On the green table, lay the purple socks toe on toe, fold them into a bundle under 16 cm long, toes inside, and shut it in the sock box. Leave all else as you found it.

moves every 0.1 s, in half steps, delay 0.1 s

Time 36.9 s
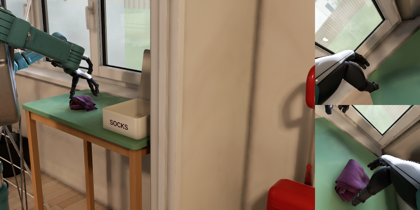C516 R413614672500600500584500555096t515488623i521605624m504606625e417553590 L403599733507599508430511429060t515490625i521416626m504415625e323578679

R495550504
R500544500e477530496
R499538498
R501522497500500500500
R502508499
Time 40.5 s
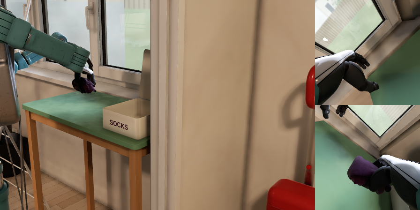C516 R418601665500600500580500561008t515534623i521558625m504557625e429551581 L403599733507599508430511429060t515490625i521416626m504415625e323578679

R551460445498490501500e560484441
R560474435498490501500e558488429
R566484428498492501500e556492419
R569488425500492500500e551490413
R568494423500492500500e544490407 L500500500
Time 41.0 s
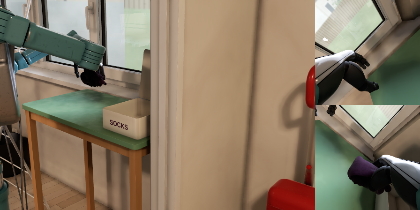C516 R433593648500600500574500567008t515535623i521558625m504557625e445548561 L403599733507599508430511429060t515490625i521416626m504415625e323578679

R571494424500492500500e537488405
R570496422498492501500e530486404
R572494421498492501500e524484404
R570492422500494500500e518482405
R570494422500494500500e510480407
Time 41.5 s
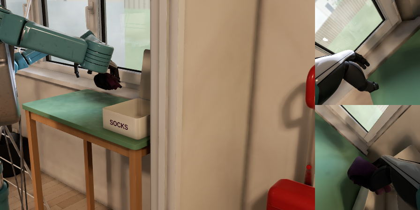C516 R452591627500600500569500573008t516535623i521558625m504557625e452544535 L403599733507599508430511429060t515490625i521416626m504415625e323578680

R556496441500494500500
R527498470
hold
hold
hold
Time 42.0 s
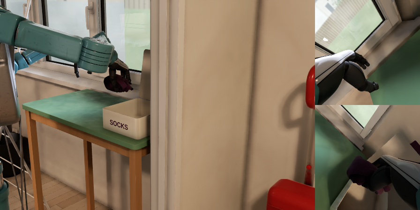C516 R461590617500600500567500575008t516535623i521558625m504556625e452542526 L403599734507599508430511429060t515490625i521416626m504415625e323578680

hold
hold
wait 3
R533500480
R566502460
R574510453
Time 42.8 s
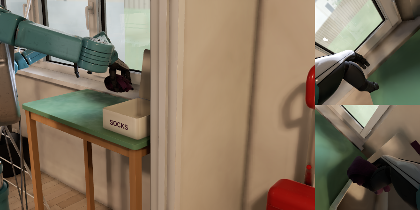C516 R465590615500600500567500575008t516535623i521558625m504556625e452541522 L403599734507599508430511429060t515490625i521416626m504415625e323578680

R563522459
R544544469
R529566480
R516578487e493522499
R508578493
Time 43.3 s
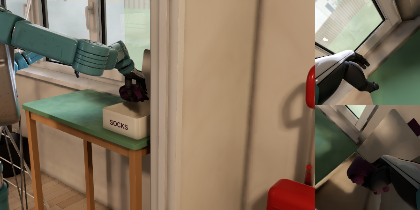C516 R478601606500600500567500575008t516535623i521558625m504556625e450544516 L403599733507599508430511429060t515490625i521416626m504415625e323578680

R505572496
R502566499
R500562500
R500556500
R498534501t500501500i500500499m500505501
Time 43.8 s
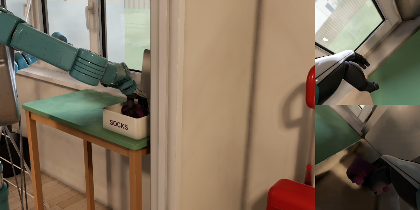C516 R479620606500600500567500575008t516535623i521558625m504556625e448552519 L403599733507599508430511429060t515490625i521416626m504415625e323578680

Rt499486501i500516501m500516501
R500498500t499475502i500525501m500521501
Rt500475501i500525500m500523500
Ri500515499
Rt500494499i500505499
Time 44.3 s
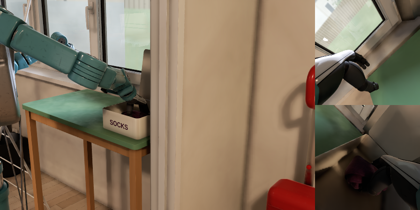C516 R479622606500600500567500575057t515511625i521584626m504581626e448552519 L403599733507599508430511429060t515490625i521416626m504415625e323578680

hold
Rt500501500
hold
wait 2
R500478500
R500452500
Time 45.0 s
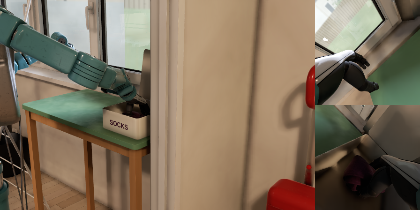C516 R479622606500600500567500575062t515508625i521586625m504585626e448552519 L403599733507599508430511429060t515490625i521416626m504415625e323578680

R500430500
R500418500
R503408503502500499500e513456488
R505400507503502497500e514454492
R508396510504504494500
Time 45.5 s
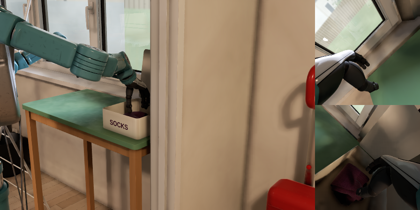C516 R479601606501600501567498574062t515508625i521586625m504585626e451542516 L403599733507599508430511429060t515490625i521416626m504415625e323578680

R510398513508506493500
R512398514510508492500
R512398514509508490500
R513396516509508490500
R512404514509506490500e507462508
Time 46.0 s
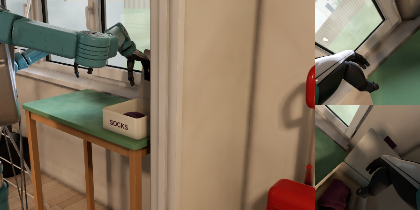C516 R483573610509599508571488570062t515508625i521586625m504585626e453534516 L403599733507599508430511429060t515490625i521416626m504415625e323578680

R507440508506504493500e505474507
hold
R501500502
hold
R500500500
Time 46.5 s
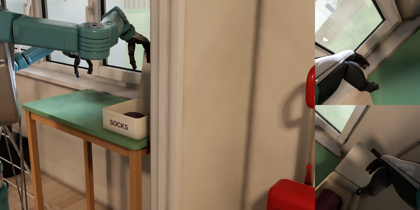C516 R484563611513598511572482567062t515508625i521586625m504585626e454530517 L403599733507599508430511429060t515490625i521416626m504415625e323578680

hold
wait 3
R503496503i500498501m500499500
R516472519503504497500t500505500i500493501m500494500
R530448537508508493500t500511500i500488500m500488500
R538436545509508490500t500511500i500489500m500488500
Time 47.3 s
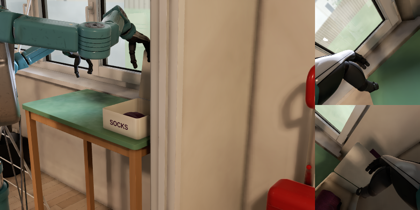C516 R486559614515598513573480566056t515511625i521581626m504582626e454529521 L403599733507599508430511429060t515490625i521416626m504415625e323578680

R538434545509508490500t500510500i500495500m500494500
R539442544509508490500t500503500i500496500m500496500
R539454544508506493500t500503500
R539474544505504496500t500502499i500496499m500497499
R539494543503502497500t500502500i500497500e499490546
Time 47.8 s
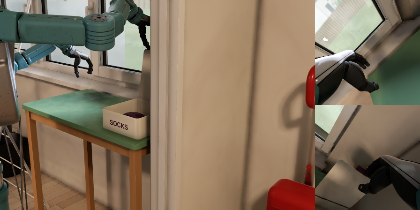C516 R497544626523596518575471559036t515521625i521572626m504572626e456525535 L403599733507599508430511429060t515490625i521416626m504415625e323578680

R531510535t500502500i500498500
R520520524t500506499i500496499m500498500
R508530510t500504500i500496500m500496501
R499530498t500504500i500496500
R491522489t500503500m500496500
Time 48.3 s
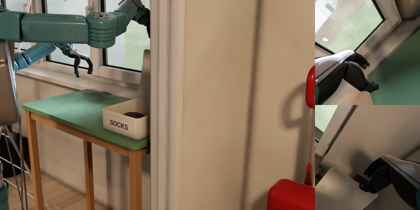C516 R503548633524595519575469558026t515526624i521567625m504569625e455525540 L403599733507599508430511429060t515490625i521416626m504415625e323578680

R485512484t500503499m500498499
R478504477t501508498i500495499m500496499
R473500470500498500500t501512497i500492498m500496498
R464500459500494500500m500496499
R456502449500490500500m500497499
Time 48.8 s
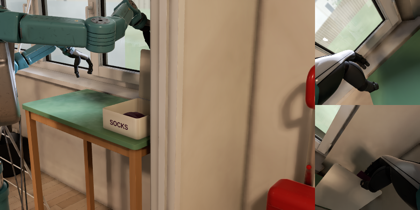C516 R498551627525595519574469559009t516537622i521559624m504563624e455528530 L403599733507599508430511429060t515490625i521416626m504415625e323578680

R447510437500486500500t499491503i500506502m500502502e492500417
R439518430500480500500t499488503i500508502m500503501
R436528427501476502500m500503501
R436536427501476502500t500496501i500502500
R439548430500476500500
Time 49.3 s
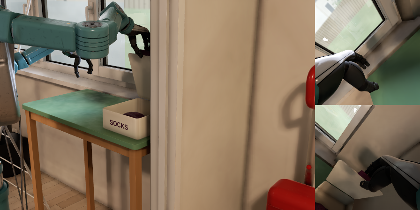C516 R482555610522595524564468570021t515528624i521565626m504564625e450530506 L403599733507599508430511429060t515490625i521416626m504415625e323578680

R443556434500476500500t500501500
R447564439502476499500
R452568446502476499500t500500499i500501500m500501500
R460574454502476499500
R466576460503478501500t500497500i500503500m500503500
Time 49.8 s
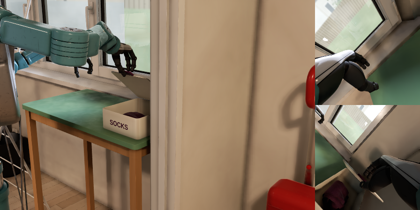C516 R468571594518594529546466582022t515529624i521565625m504565625e439531486 L403599733507599508430511429060t515490625i521416626m504415625e323578680

R474576467503480501500t500494500i500505500m500506500
R480574476502482499500i500505500
R487570484502484499500
R491566489502486499500t500498500i500502500m500502500
R495558493502490499500t500493500i500507500m500507500
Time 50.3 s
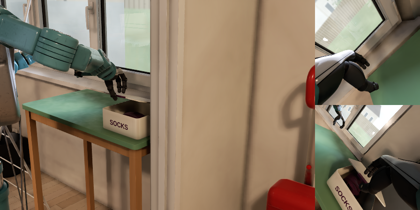C516 R462591587513593534532464588033t516522624i521571625m504571625e435533482 L403599733507599508430511429060t515490625i521416626m504415625e323578680

R499552496502494499500t499491500i500507500m500507500
R501546502
R501540504500498500500t500497500
R503532503t500501500
R503528503
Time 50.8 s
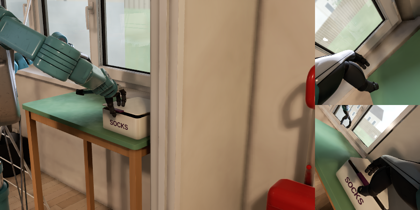C516 R462603587511593536527462589049t515514624i521578625m504578625e436539484 L403599733507599508430511429060t515490625i521416626m504415625e323578680

R503530501
R502532499
R501526497
Rm500502503
hold
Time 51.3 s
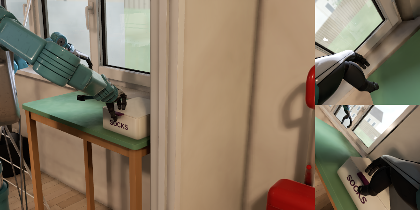C516 R462606587512592538526460588048t515515624i521579625m504577623e435541484 L403599733507599508430511429060t515490625i521416626m504415625e323578679

hold
R495510493t500494500i500506500m500509503
R491496489491502506500t500488500i500514500m499517503
R490476491485502506500t500485500i500516500m499523502
R495454498481500506500i500510500m500515500e519446505
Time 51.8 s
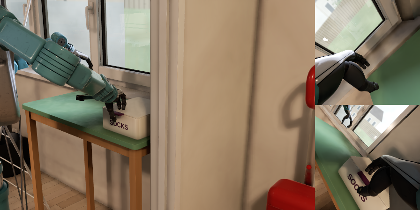C516 R461605585511593535528463589066t515508624i521588625m504590627e435538483 L403599733507599508430511429060t515490625i521416626m504415625e323578680

R500440504479500506500m500503499
R510432513479500506500m500496499
R515428522481500507500m500495499
R519424527483500507500
R524422527485500506500
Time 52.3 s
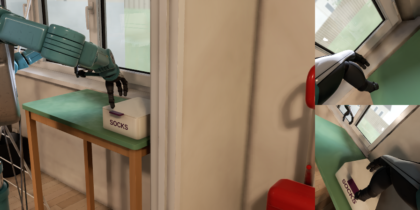C516 R463588588506598518529481594081t515499624i521595625m504595625e441528488 L403599733507599508430511429060t515490625i521416626m504415625e323578679

R524426527487500505500
R514454518491500504500
hold
R500498500
hold
